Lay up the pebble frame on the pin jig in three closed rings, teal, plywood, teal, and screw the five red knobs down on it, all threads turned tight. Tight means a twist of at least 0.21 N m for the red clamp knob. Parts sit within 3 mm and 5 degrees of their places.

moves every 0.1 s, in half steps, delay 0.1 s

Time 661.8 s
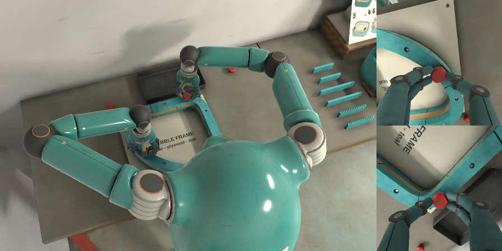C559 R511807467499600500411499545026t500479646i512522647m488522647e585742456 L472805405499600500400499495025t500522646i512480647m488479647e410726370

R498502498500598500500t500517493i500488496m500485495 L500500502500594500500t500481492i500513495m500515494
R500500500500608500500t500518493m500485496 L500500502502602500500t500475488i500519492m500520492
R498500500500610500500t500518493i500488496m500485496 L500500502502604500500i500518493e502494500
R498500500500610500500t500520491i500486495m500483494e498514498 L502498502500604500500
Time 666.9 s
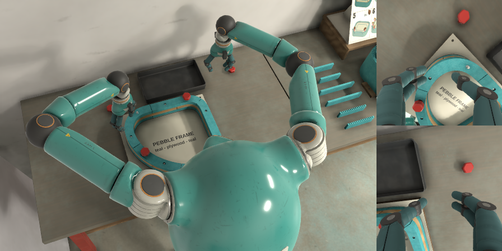C559 R544801500500600500594500533048t500467645i512532647m488532647e605742456 L452799435500600500546500589048t500533645i512468647m488468647e413719374

R553512549500434500500 L469502545500432500500
R553518549502434500500 L469502545500434500500
R549524545502434500500 L469504547502434500500
R543534539500438500500 L469506545502434502500e515504524
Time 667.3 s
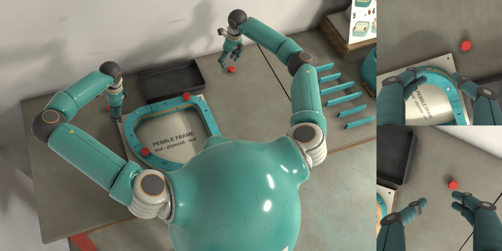C559 R556804511500600500567500575048t500467645i512532647m488532647e607742456 L445799445500600500496500600048t500533645i512468647m488468647e415721379

R533540531500444500500 L469508545500434502500e517504526
R520540519502460500500 L469510545500432500500e519510529
R508534508502476500500 L471514543500432500500
R502516504 L471518541502434500500
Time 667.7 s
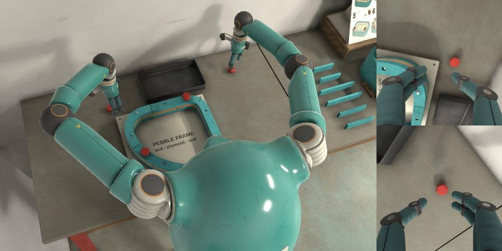C559 R562812517499600500536500593048t500467645i512532647m488532647e605746455 L438801455500600499446501584048t500533645i512468647m488468647e419723385

R500508500 L473526537502434500500
L475532533500436502500
L481536525500442502500
L490536516502458500500
